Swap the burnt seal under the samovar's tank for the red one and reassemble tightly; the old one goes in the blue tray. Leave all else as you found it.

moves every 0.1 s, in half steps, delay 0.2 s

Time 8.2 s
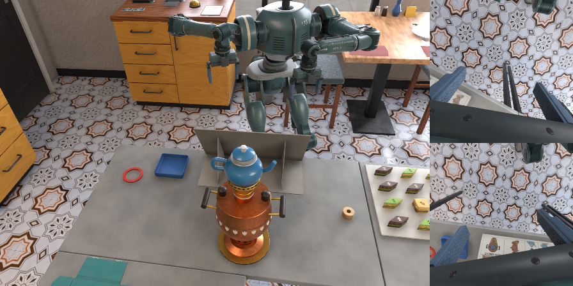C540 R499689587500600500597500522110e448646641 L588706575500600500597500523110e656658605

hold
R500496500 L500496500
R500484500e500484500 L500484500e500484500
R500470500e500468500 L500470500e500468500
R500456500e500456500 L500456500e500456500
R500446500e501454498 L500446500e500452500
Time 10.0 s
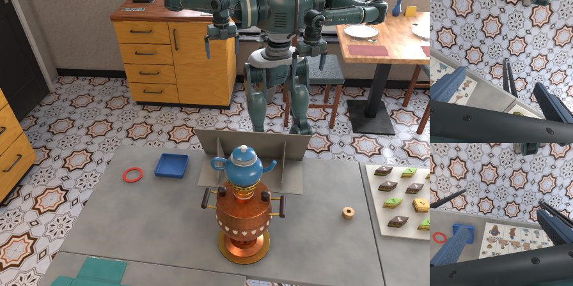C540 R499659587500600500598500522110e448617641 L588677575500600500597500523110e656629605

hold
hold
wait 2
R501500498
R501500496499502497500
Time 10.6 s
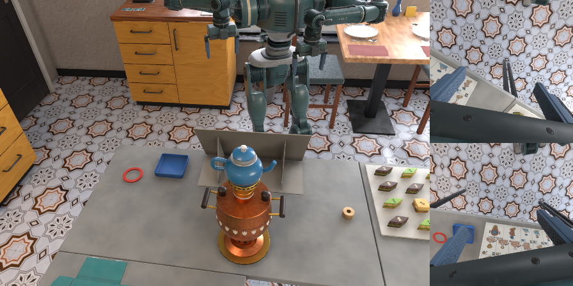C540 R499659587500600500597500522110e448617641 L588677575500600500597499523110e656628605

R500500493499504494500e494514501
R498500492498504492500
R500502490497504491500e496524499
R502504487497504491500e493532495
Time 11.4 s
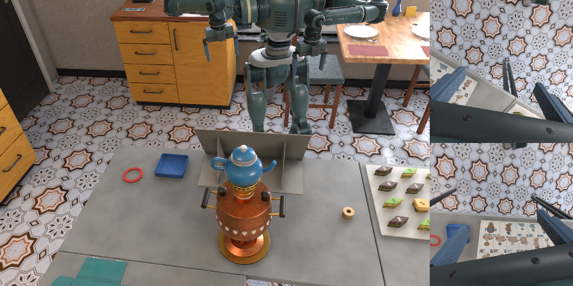C540 R499660583510599497598490518110e446623640 L588677575500600500597499523110e656628605

R516502472496502485500e500536478
R520500468495500487500e502532472
R524500465496500488500
R528498463496498488500
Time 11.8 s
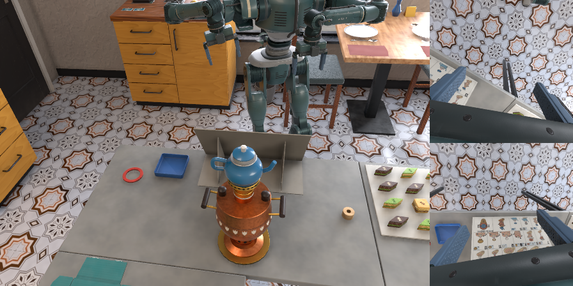C540 R502660577521598493597481515110e446631637 L588677575500600500597499523110e656628605

R530494463497498491500e511522459
R533490462495498494500e515514457 Le499496502
R536486462493496495500e516504455 Le499498502
R536484462492494497500e519498455 Le499502502
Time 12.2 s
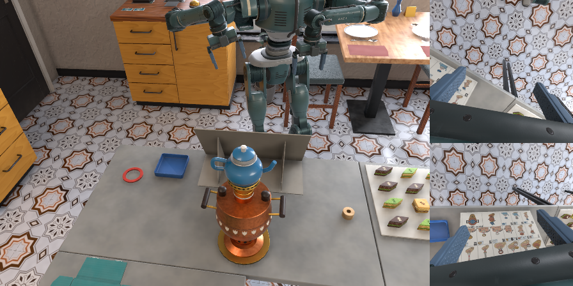C540 R507659569528596491595474517110e448636629 L588676575501600500597499523110e656628605

R536480462493494500500e523492455
R535476463492496502500e523482455 Le502498501
R534472465492496504500e524474458 Le500500500
R531470465490496508500e522470464
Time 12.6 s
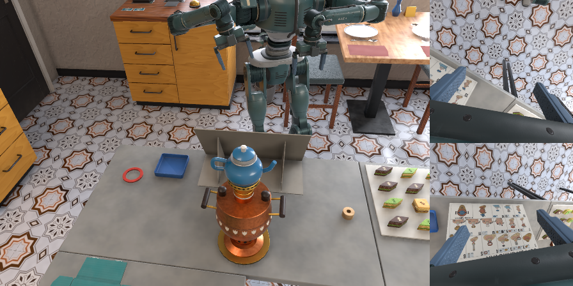C540 R515656561530595488594473522110e452636619 L588676575501600500597499522110e656628605

R527466468489498509500e525460466
R523466470489500509500e524458473
R516464472490500510500e523458477
R513464475490500510500e519460484
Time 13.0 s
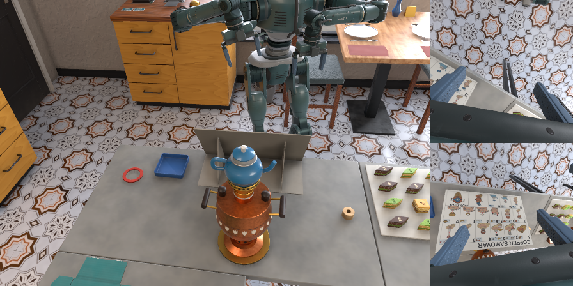C540 R521650554525595482595480525110e457630611 L588677575501600500597499523110e656628605

R509464477489502512500e518458488
R506466480488504511500e517458492
R504468483490504510500e515462496
R500470486492504509500e513468499
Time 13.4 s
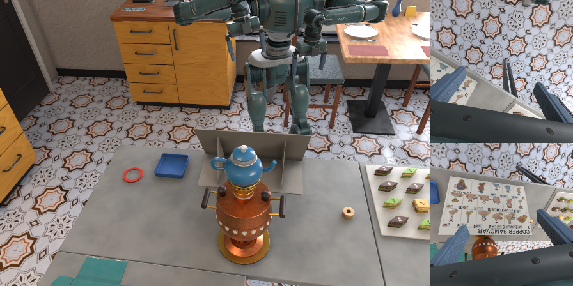C540 R523642549517595475596490526110e461621607 L588677575501600500597499523110e656627605

R497474486492504509500e510474500
R498478489493502507500e509476501
R498484492495502504500e506480502
R498488496496502502500e502488504
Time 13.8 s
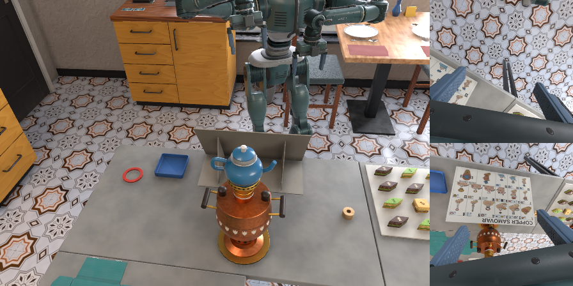C540 R523636546510594469597498523110e464614607 L588677575500600500597499522110e656628605

R498494499
R500498500
hold
hold
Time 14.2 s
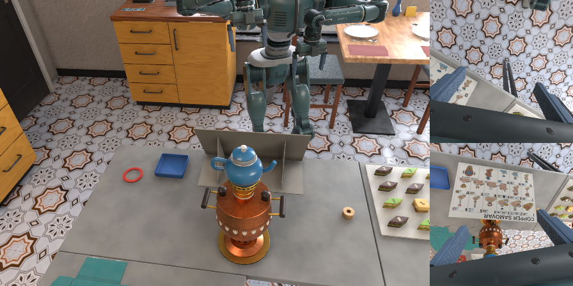C540 R523634545508594467597500522110e465611607 L588677575500600500597499523110e656628605

hold
B503499498
B510496494
B519491489
B528486484
B537482479
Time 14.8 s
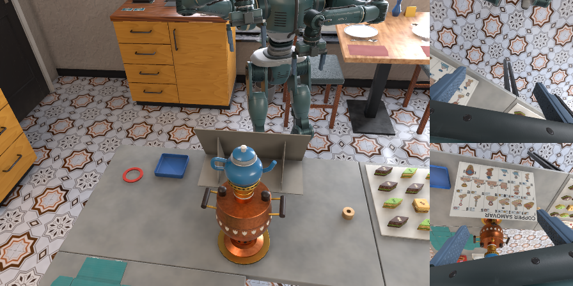C540 R522634544508594466598500521110e464611606 L586676573500600500598500521110e655628603

B544479474
B550476470
B556472467
B560470464
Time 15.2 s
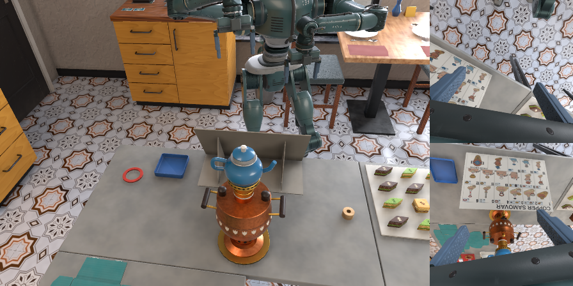C540 R509634530506594466599500515110e456611597 L575677554500600500599500515110e647627583

B562469463
B563469462
B564468462
B563469462
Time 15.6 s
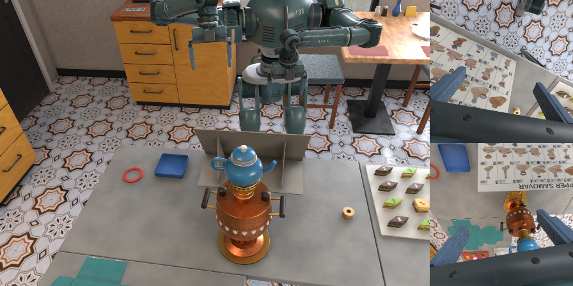C540 R486634510502594466600499505110e442611583 L555677528501600500600499505110e630628550

B560470464
B556472467
B551475470
B545478473
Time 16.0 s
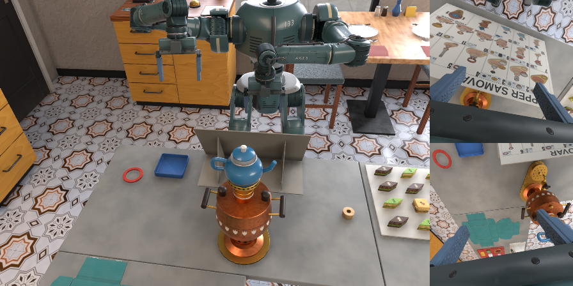C540 R461634493498594466600499494110e425611570 L532677503501600500600499494110e608628516

B537482477
B530486482
B521490488
B512495493
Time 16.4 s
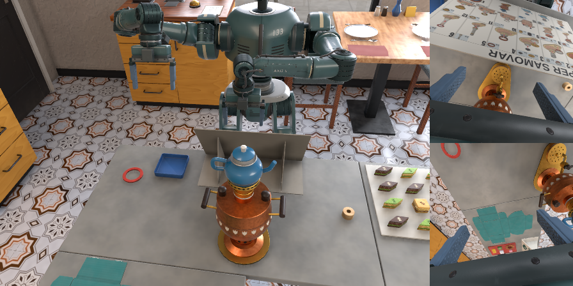C540 R443634482496594466599499486110e412611562 L514677487501600500599499486110e590628493

hold
hold
hold
hold
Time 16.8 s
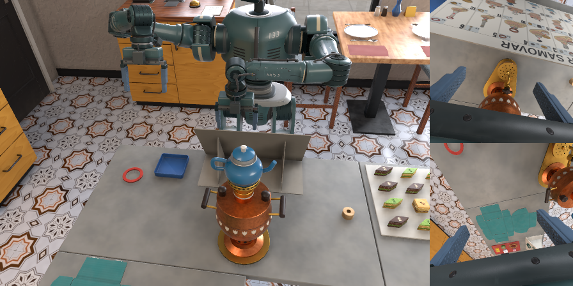C540 R439634480495594466599499485110e408611559 L510677483501600500599499485110e584628486

hold
L500500486490526500500
L503498471480556501500
L505496457472578498500
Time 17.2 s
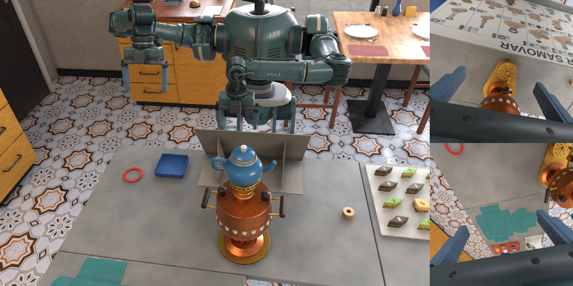C540 R439634480495594466599499485110e408611559 L510677483501600500599499483110e584628486

L504496452467588495500
L503496449465592488500e521482502
L503494449462592484500e518480502
L505494447461590478500e515480503
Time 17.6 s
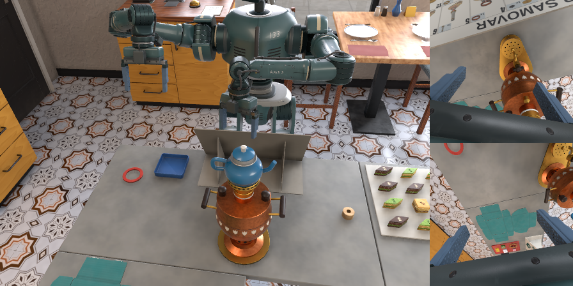C540 R439634480495594466599499485110e408611559 L510676474497598480574489433110e587626486

L503494449460588473500e512480503
L503492449461586466500
L505492450458584462500
L505492450457580456500
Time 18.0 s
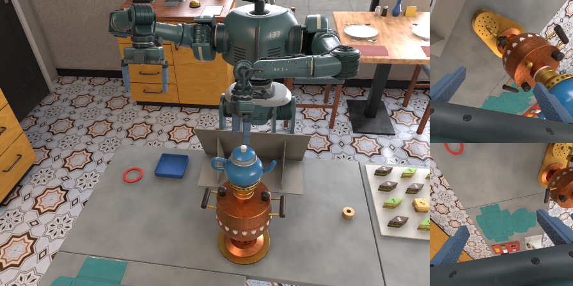C540 R439634480495594466599500485110e408611559 L511675464492590457516459410110e590622487

L504492452457576453500
L504492452457574449500e502470508
L505492450456570443500e500466510
L504490452454566439500e493468510
